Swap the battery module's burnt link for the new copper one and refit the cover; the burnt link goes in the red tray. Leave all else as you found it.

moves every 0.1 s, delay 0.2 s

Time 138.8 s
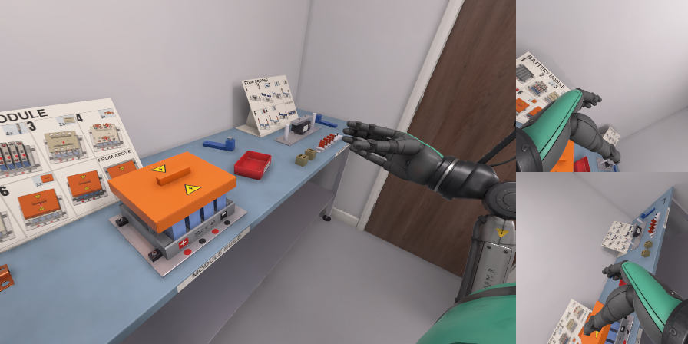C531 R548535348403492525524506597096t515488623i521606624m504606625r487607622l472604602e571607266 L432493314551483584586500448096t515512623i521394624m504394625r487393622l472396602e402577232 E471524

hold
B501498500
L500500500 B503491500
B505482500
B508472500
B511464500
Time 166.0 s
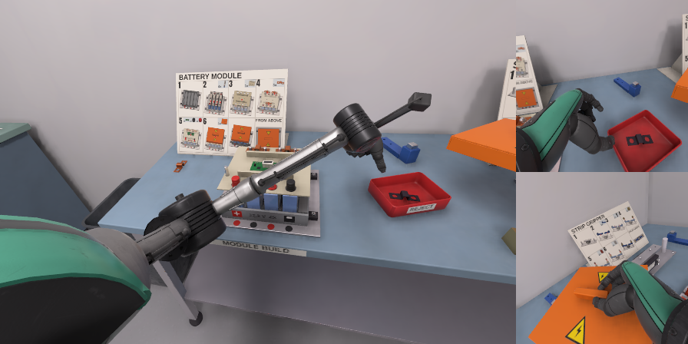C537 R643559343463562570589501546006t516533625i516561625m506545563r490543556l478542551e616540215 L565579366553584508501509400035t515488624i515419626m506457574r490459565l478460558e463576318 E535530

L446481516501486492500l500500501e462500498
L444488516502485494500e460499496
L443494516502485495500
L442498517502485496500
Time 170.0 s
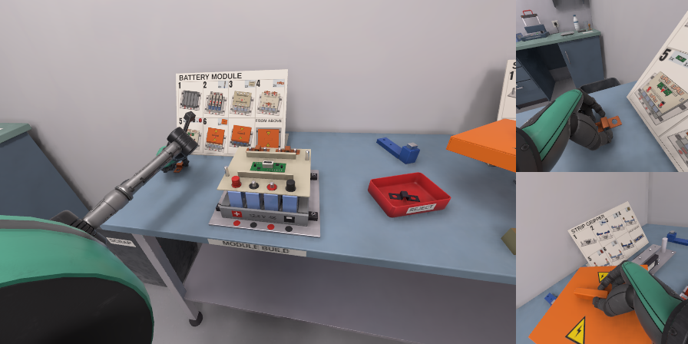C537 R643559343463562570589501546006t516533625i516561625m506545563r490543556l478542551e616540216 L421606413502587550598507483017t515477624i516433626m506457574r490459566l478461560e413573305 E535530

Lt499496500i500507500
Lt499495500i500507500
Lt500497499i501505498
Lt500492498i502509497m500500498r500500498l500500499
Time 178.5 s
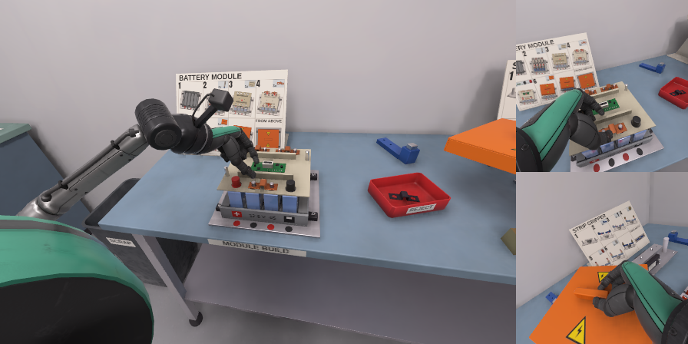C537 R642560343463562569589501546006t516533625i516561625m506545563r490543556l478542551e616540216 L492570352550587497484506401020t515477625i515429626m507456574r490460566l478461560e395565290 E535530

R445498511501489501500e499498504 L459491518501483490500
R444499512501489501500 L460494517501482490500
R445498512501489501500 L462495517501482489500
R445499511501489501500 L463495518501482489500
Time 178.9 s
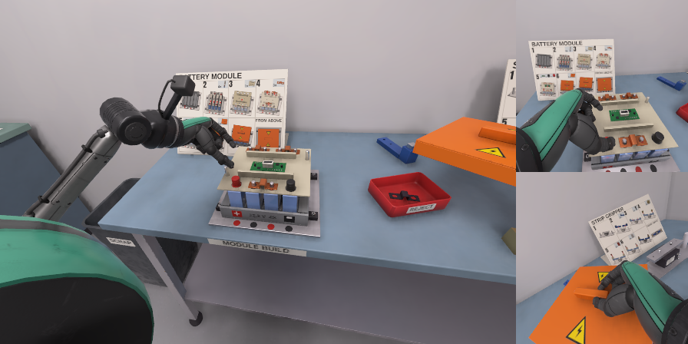C537 R626559346455561565583501556006t516533625i516561625m506545563r490543556l478542551e615540216 L479565359559580507502507400039t515490624i515416626m507456574r490460566l478461560e396574281 E535530

R444499511501488501500 L463496518501483489500e506514485
R444499512502488501500 L463496517500483489500e505511487
R444499512502489501500 L464496516500483489500
R444499512501489501500 L469496514501485491500
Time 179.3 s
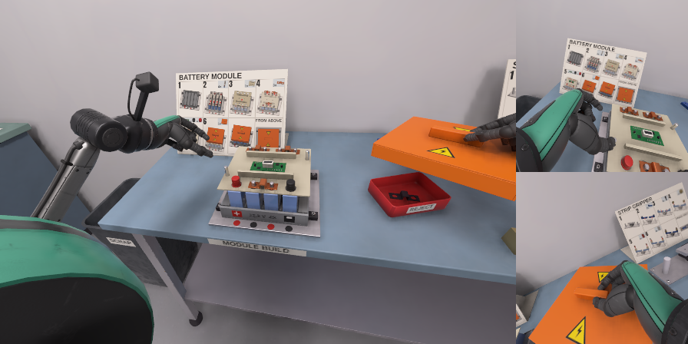C537 R600559351444559558572501569006t516533625i516561625m506545563r490543556l478542551e614541220 L462563367568569525530505405039t515490624i515416626m507456574r490460566l478461560e399581273 E535530

R444499512501489501500 L477498511501489493500
R444499512501489501500 L486498507500493496500
R444499512502489501500 L493499503500496498500
R444499512502489501500 L498499500
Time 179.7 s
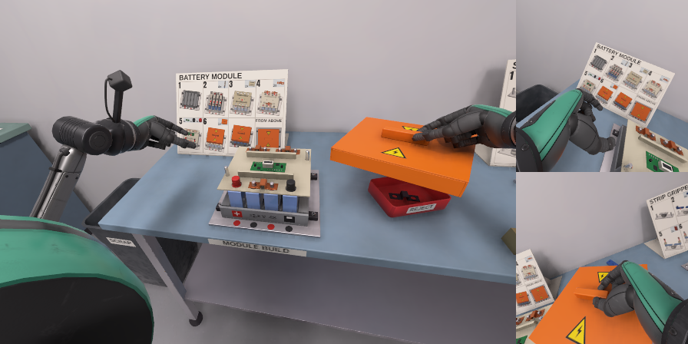C537 R577559355435558549560501580006t516533625i516561625m506545563r490543556l478542551e610542228 L450561374570560540549501413039t515490624i515416626m507456574r490460566l478461560e402585270 E535530

R444499512501489501500
R445498512501489501500
R444499512501489501500
R444499512502489501500
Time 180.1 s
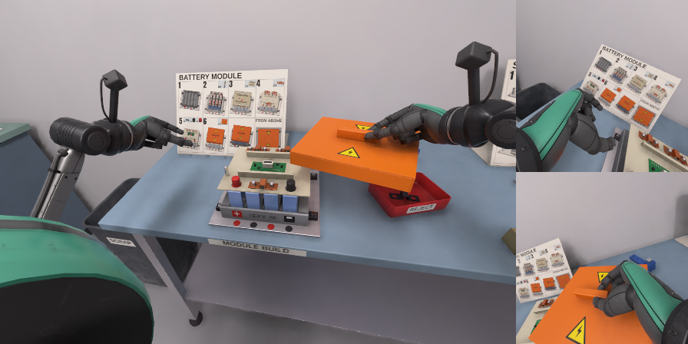C537 R554559360427556539547500588006t516533625i516561625m506545563r490543556l478542551e604543238 L448561374569559542552500415039t515490624i515416626m507456574r490460566l478461560e402586270 E535530

R444499512502489501500
R446500512501490501500
R448501511501490501500
R454504510501491501500
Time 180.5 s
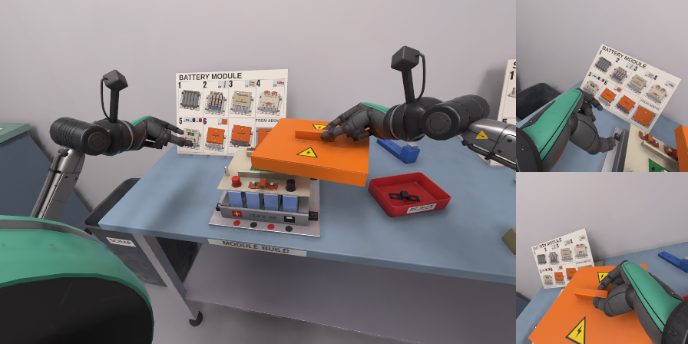C537 R531559364421555528533499594006t516533625i516561625m506545563r490543556l478542551e594545249 L448561374569559542552500415039t515490624i515416626m507456574r490460566l478461560e402586270 E535530

R461507509502491500500
R471509507501493500500
R480508504501495501500e485501508
R489505502
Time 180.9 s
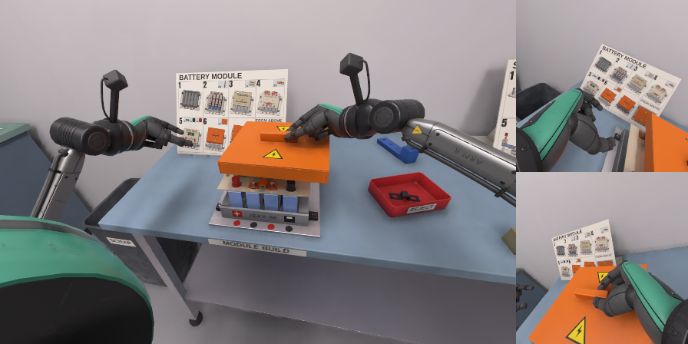C537 R512561368418554518520498598006t516533625i516561625m506545563r490543556l478542551e582547257 L448561374569559542552500415039t515490624i515416626m507456574r490460566l478461560e402586270 E535530

hold
R499499499
hold
hold
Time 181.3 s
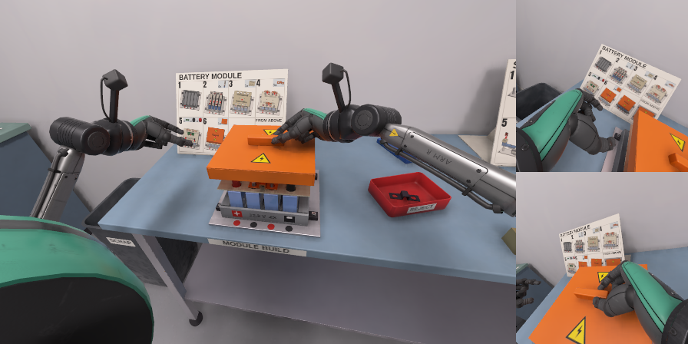C537 R506563369417554514515497599006t516533625i516561625m506545563r490543556l478542551e577547260 L448561374569559542552500415039t515490624i515416626m507456574r490460566l478461560e402586270 E535530

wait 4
R501499500
hold
hold
hold
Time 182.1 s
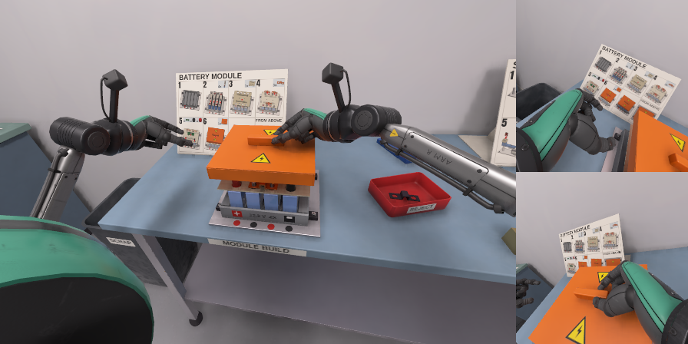C537 R506563369417554514515497599006t516533625i516561625m506545563r490543556l478542551e578547260 L448561374569559542552500415039t515490624i515416626m507456574r490460566l478461560e402586270 E535530

R500502499
R500506499e501499500
R500511499e502497500
R501512500501500500500e502496500
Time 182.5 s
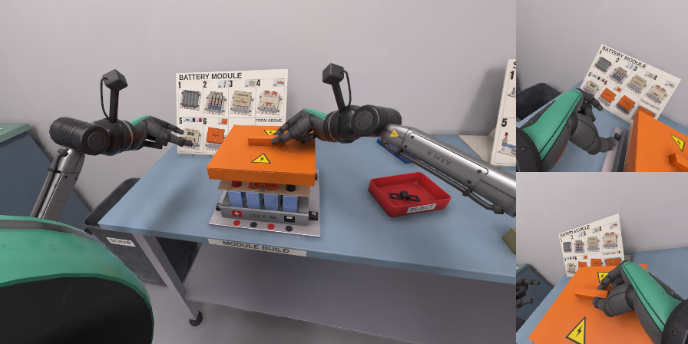C537 R506563369417554514515497599006t516533625i516561625m506545563r490543556l478542551e578547260 L448561374569559542552500415039t515490624i515416626m507456574r490460566l478461560e402586270 E535530

R501514500e501499500
R501512500
R500510499
R500509499
